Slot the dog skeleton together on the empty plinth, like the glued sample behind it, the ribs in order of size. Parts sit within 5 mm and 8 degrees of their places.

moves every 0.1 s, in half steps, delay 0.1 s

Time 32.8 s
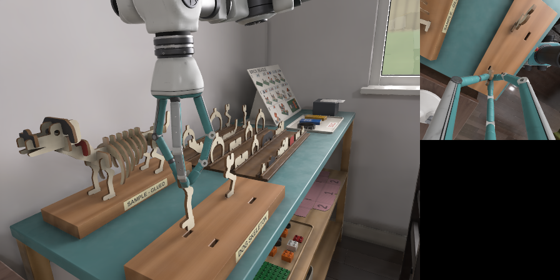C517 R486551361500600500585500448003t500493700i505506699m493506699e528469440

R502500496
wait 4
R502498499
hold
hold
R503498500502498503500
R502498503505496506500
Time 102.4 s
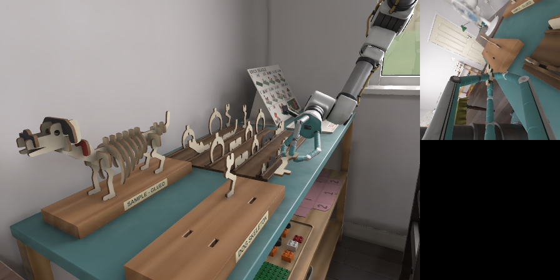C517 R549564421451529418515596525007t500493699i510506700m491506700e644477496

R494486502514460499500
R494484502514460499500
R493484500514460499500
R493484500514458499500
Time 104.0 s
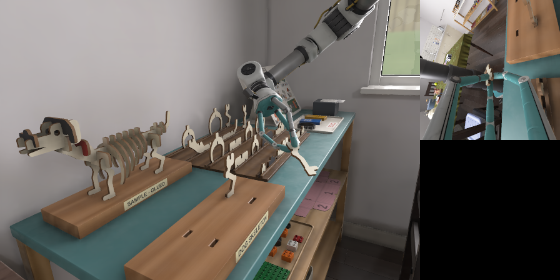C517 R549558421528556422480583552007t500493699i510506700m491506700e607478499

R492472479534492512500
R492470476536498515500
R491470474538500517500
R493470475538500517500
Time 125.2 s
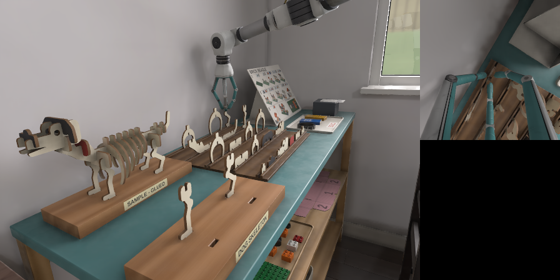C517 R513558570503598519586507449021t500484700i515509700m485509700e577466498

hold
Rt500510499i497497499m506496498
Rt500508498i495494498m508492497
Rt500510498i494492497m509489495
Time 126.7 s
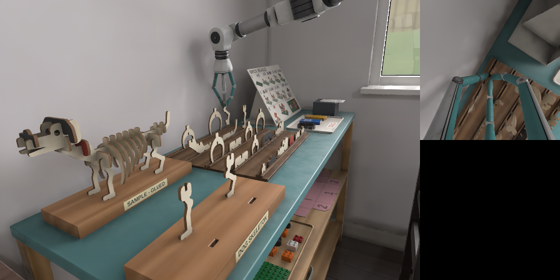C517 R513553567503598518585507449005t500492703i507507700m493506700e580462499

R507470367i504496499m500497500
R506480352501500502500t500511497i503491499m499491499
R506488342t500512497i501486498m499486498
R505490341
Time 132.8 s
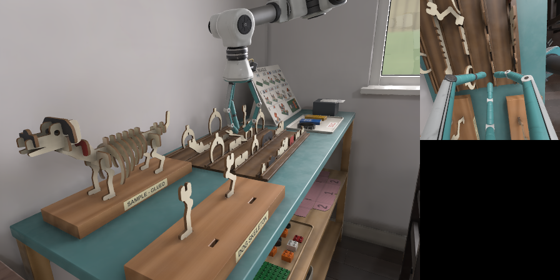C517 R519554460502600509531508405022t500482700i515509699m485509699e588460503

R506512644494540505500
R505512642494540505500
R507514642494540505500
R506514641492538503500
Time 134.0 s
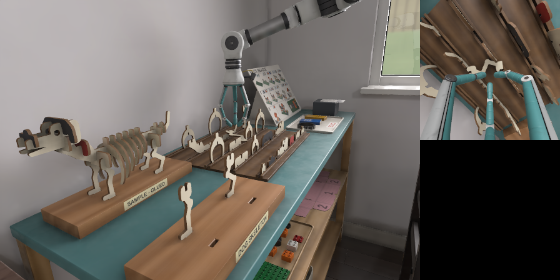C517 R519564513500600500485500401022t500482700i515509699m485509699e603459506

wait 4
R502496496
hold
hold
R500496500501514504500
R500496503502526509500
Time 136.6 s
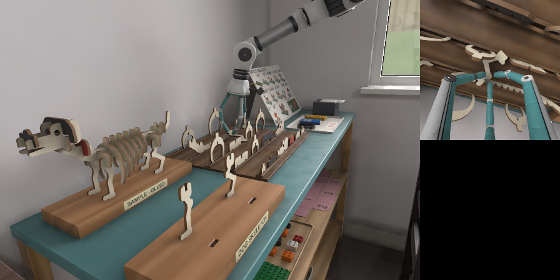C517 R517571516483598510432496427024t500481700i516509699m484509699e609459507

hold
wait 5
R503502500501500502500
R502506503502500503500
R504512505
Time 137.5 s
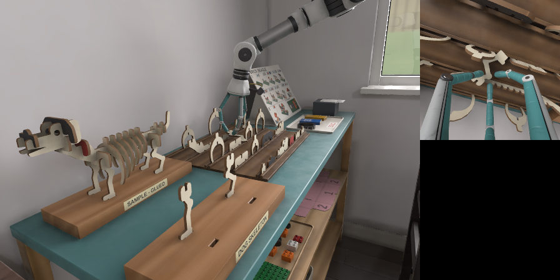C517 R516572517483598510432496427030t500475700i517510699m483510699e609459507

R501516504
R498516501
R497514500
hold
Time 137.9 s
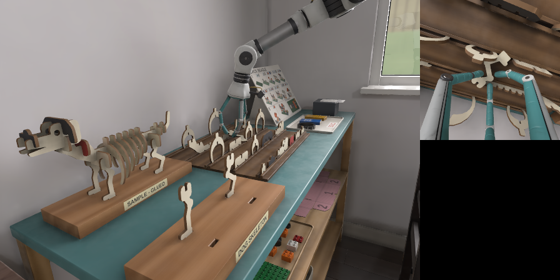C517 R516574518482598511432496427030t500475700i517510699m483510699e608459507

hold
hold
hold
Rt500504501i497498501m503498501
hold
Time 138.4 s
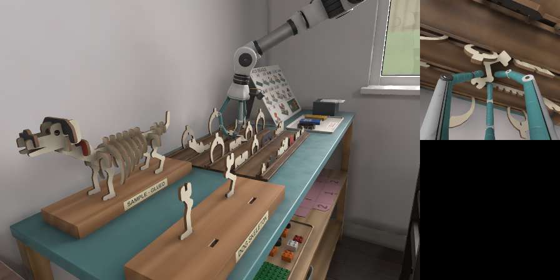C517 R516575518482598511432495427030t500476700i517510699m483510699e608460507

Rt500504500i497498500m504498500
Rt500506499i495497499m504498499
hold
hold
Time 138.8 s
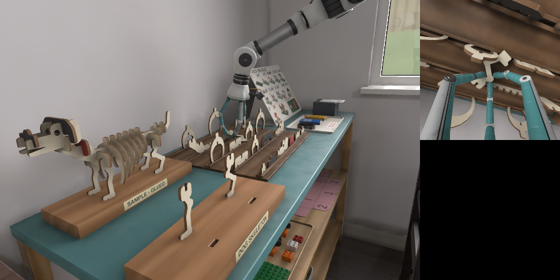C517 R516575518482598511432495427018t500483700i512507700m487507700e608460507

Rt500502499i496498499m503499499
Rt500503499i496498500m505498499
Rt500504499i496498500
Rt500504499i495498499m506497498
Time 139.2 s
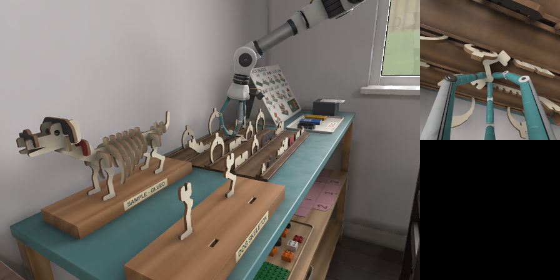C517 R516575518482598511432495427016t500484699i511506700m487507700e608460507

Rt500504500i494498498
Rt500503500
hold
hold
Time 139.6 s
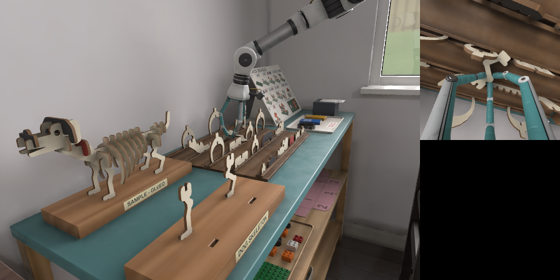C517 R516575518482598511432495427016t500485700i511507700m487507700e608460507

R500494497
R498490497
R492486499
R486484501
R480480503
R478476504
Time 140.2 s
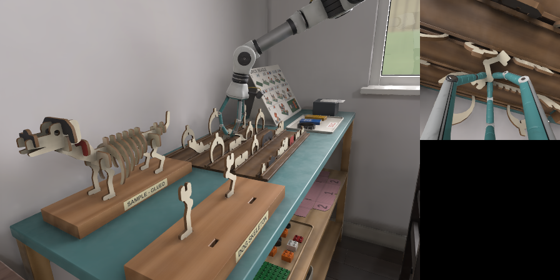C517 R515574518482598511432495427016t500484700i511507700m488507700e607460507

R481466504
R484458502
R491464502
hold
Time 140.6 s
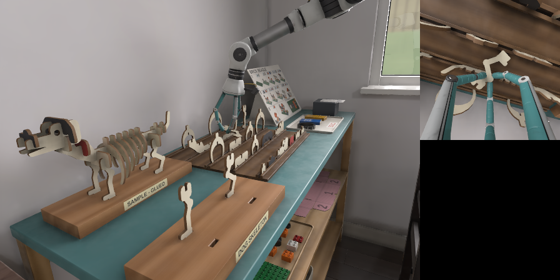C517 R511570519482598511432495427016t500484700i511507700m488507700e606460507

hold
hold
hold
R502474496
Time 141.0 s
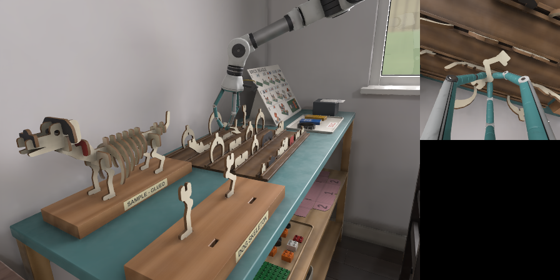C517 R511568519482598511432495427016t500484700i511507700m488507700e606459507

R502454493501498502500
R504446479502488503500
R509454463504476502500
R513470455507464502500
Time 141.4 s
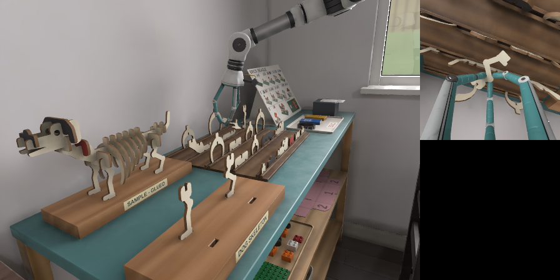C517 R511562518480597511435495424016t500484700i511507700m488507700e608458507

R512484453507456502500
R512492456508452504500
R512496456510450503500
R512498456510450503500
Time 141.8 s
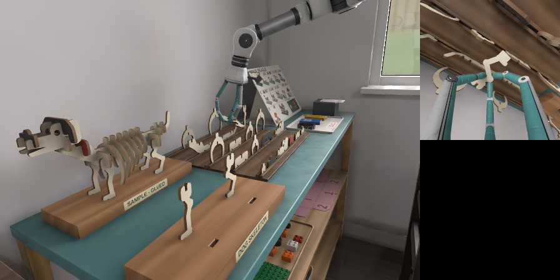C517 R512559511477597510454498411016t500484700i511507700m488507700e612457508

R512498456510450503500
R510498457508450504500
R510498457508450504500
R511498459508450504500
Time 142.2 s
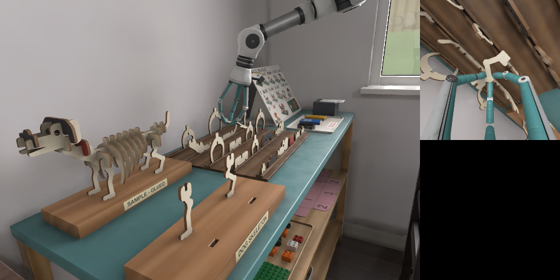C517 R513560505472596508480502402016t500484700i511507700m488507700e616456508

R513500458510450503500
R512500456510450503500
R510500457510450503500
R510500457508450504500
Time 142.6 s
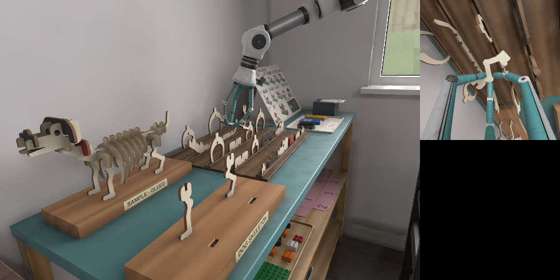C517 R515560498469595504507507401016t500484700i511507700m488507700e618455508

R511500459508450504500
R511500459508450504500
R511500459510450503500
R510500457510450503500
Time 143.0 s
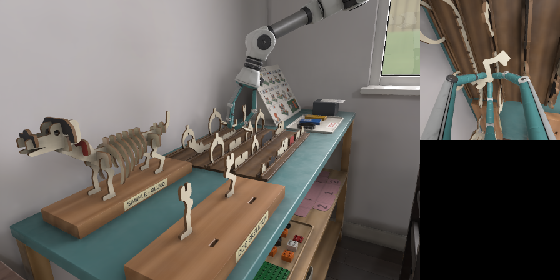C517 R516560492467594500534512407016t500484700i511507700m488507700e620454508

R510502457510450503500e506504498
R510502457508450504500e506504498
R510502457508450504500e506504498
R509500458508450504500e503502498
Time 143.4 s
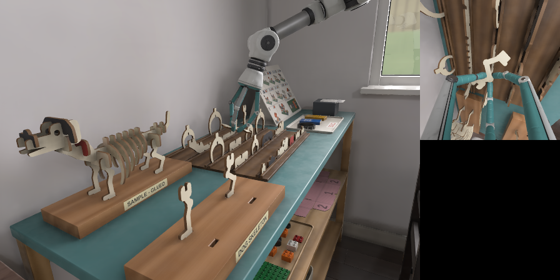C517 R518561485466594495558517420016t500484700i511507700m488507700e621454508

R510500457510450503500e502502499
R510500457510450503500e499502498
R509500458510450503500e499502498
R509500458510450503500e497502500
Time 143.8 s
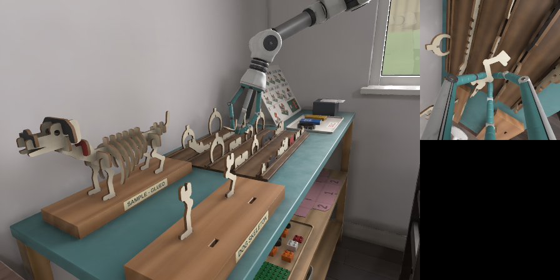C517 R519561479466594491577522440016t500484700i511507700m488507700e621455508

R510500457508448504500e496502498
R509500458508448504500e496502498
R509500458508450504500e494504499
R509500458510450503500
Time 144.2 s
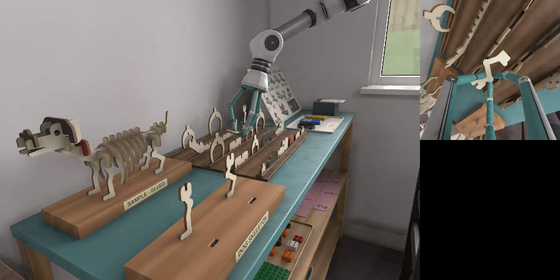C517 R520562472468593485590526465016t500484700i511507700m488507700e620455508

R509500458510450503500
R509500456510450503500
R510500457508450504500
R510500457508450504500
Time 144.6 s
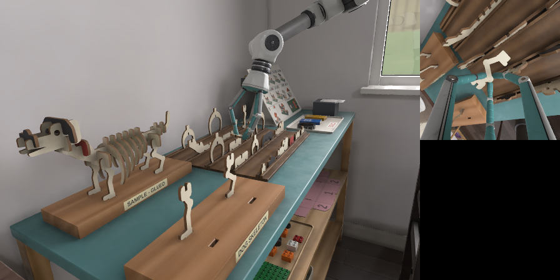C517 R522562466470594482595529492016t500484700i511507700m488507700e619456508

R509502458508450504500
R507502457510450503500
R507502457510450503500
R507500457511450504500
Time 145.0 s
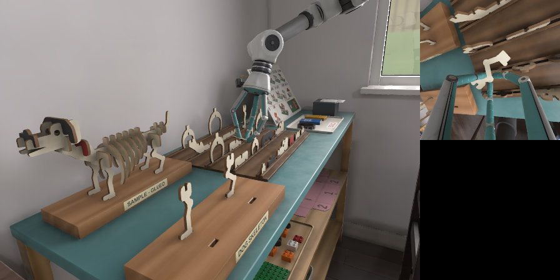C517 R523563459474594478593530520016t500484700i511507700m488507700e616457508

R509500458509450506500
R507500457508450504500
R507500457510450503500
R507500457510450503500
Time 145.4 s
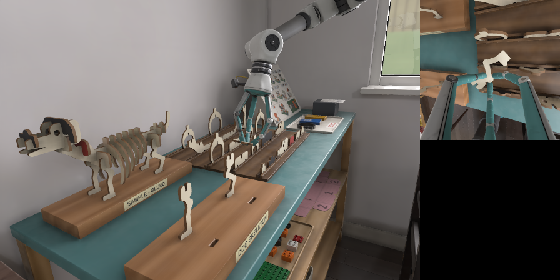C517 R525564453478595477583531546016t500484700i511507700m488507700e613458508

R507500457510450503500
R510500457510450503500
R509500458508452504500
R506498468507464502500
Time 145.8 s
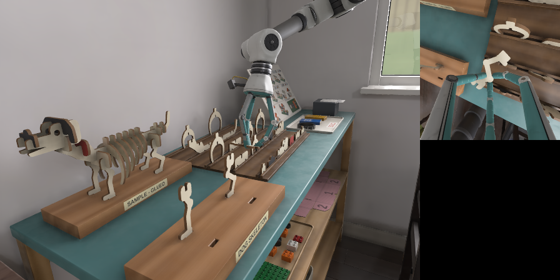C517 R526564446483596476567529568016t500484700i511507700m488507700e608460507

R504498482
hold
hold
hold
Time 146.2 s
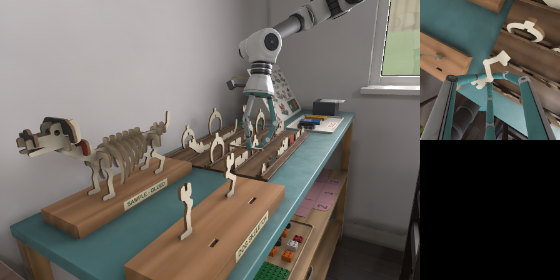C517 R527564443485596476558528577016t500484700i511507700m488507700e605461507

R504498485503486500500
R505500471505470504500e480500497
R507500460508456504500
R507500457508452504500
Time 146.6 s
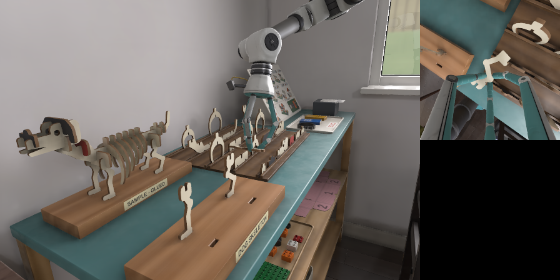C517 R527564441486596477551527582016t500484700i511507700m488507700e604461506

R507500457510450503500
R507500457510450503500
R509500456510450503500
R509500456510450503500
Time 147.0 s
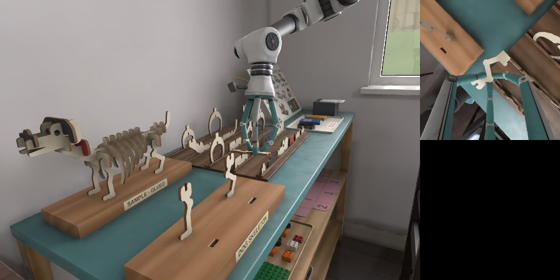C517 R528565435491597478526523594016t500484700i511507700m488507700e598462505

R509500456510450503500
R509500456510450503500
R509500456508450504500
R509502456508450504500e456502485
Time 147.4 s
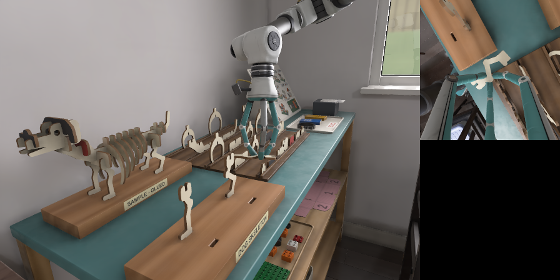C517 R530565428495598481499519598016t500484700i511507700m488507700e591464503

R509502456510450503500e452502483
R509502456510450503500
R508502454510450503500
R509502456510450503500
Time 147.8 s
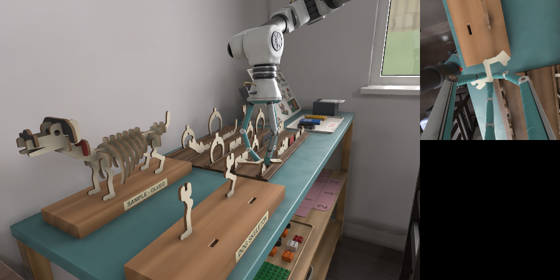C517 R531566422498599485472514595016t500484700i511507700m488507700e583464500

R509502456510450503500
R509504456508450504500
R509506453508450504500
R509508453508452504500
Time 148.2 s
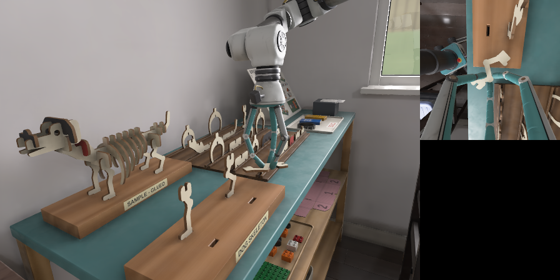C517 R533567416499599490446509584016t500484700i511507700m488507700e575466496

R511516454507466502500
R509522458
R507520470
hold
